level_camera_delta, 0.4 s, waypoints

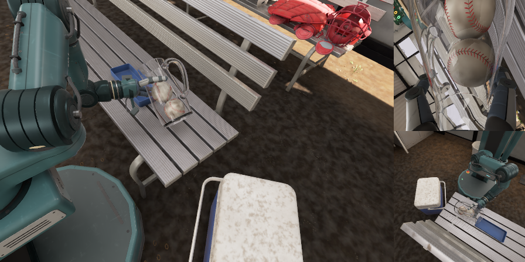R -86 471 525, 91 13 38, -28 88 38, 97, tips 0 -51 124, 10 61 123, -10 58 124. Camera 982, 7 81 59, 100 -8 0

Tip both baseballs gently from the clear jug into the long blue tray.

R485523513473494478486t500531500i500469505m500472504
